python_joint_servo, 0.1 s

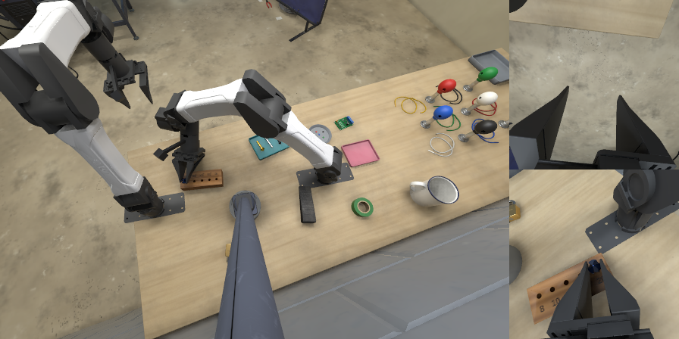R joints 65 51 64 67 45 85, 120 181 54, -65 27 -71, 37 93 1, 19. L joints 0 25 73 82 87 2, 397 293 123, -1 -5 -100, -4 100 -5, 75. Camera -105 -11 619, 36 -7 -93, -19 -98 0
right.servo_j([1.131, 0.896, 1.124, 1.172, 0.793, 1.479])
right.gripper.move(0.019)
left.servo_j([-0.008, 0.442, 1.277, 1.436, 1.520, 0.028])
left.gripper.move(0.075)

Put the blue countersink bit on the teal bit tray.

right.servo_j([1.131, 0.892, 1.131, 1.166, 0.791, 1.479])
right.gripper.move(0.009)
